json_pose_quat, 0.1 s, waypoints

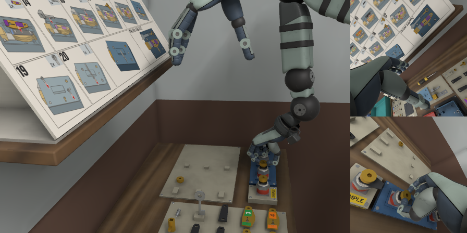R 349 -358 853, 0 1 -100, 88 -47 -1, 8, tips 14 24 90, 15 53 92, 6 37 55, -9 36 49. L 487 21 1233, 0 0 -100, -100 0 0, 81, tips 13 10 103, 18 -89 104, 3 -89 105, -11 -90 102. Base. Camera 494 501 1320, 10 -93 -34, -99 -9 -6
{"right": {"position": [0.349, -0.358, 0.853], "rotation": [0.004, -0.856, -0.516, 0.000], "gripper": 0.008, "thumb": [0.014, 0.024, 0.090], "index": [0.015, 0.053, 0.092], "middle": [0.006, 0.037, 0.055], "ring": [-0.009, 0.036, 0.049]}, "left": {"position": [0.487, 0.021, 1.233], "rotation": [0.000, -0.707, 0.707, 0.002], "gripper": 0.081, "thumb": [0.013, 0.010, 0.103], "index": [0.018, -0.089, 0.104], "middle": [0.003, -0.089, 0.105], "ring": [-0.011, -0.090, 0.102]}, "base": [0.000, 0.000, 0.000]}

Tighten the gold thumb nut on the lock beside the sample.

{"right": {"position": [0.348, -0.357, 0.852], "rotation": [0.004, -0.900, -0.436, 0.002], "gripper": 0.000, "thumb": [0.015, 0.028, 0.089], "index": [0.016, 0.048, 0.090], "middle": [0.006, 0.038, 0.053], "ring": [-0.009, 0.036, 0.047]}, "left": {"rotation": [0.000, -0.707, 0.707, 0.001]}, "base": [0.000, 0.000, 0.001]}
